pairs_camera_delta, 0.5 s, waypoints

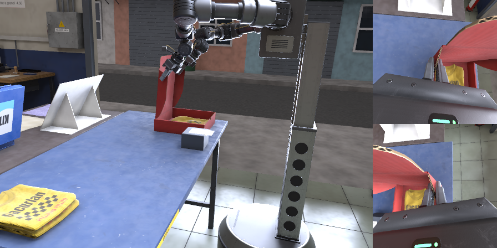R -45 -320 1883, -64 73 26, 7 -28 96, 7. L -124 -242 1613, -57 66 49, 46 -23 86, 7. Base. Camera 1331, 4 -96 -28

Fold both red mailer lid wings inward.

R: position x=+0 y=+0 z=-2 rotation rx=+0.1 ry=+2.1 rz=+0.5 grip=+1 | L: position x=+1 y=+1 z=+1 rotation rx=-0.1 ry=-2.4 rz=-1.0 grip=+1
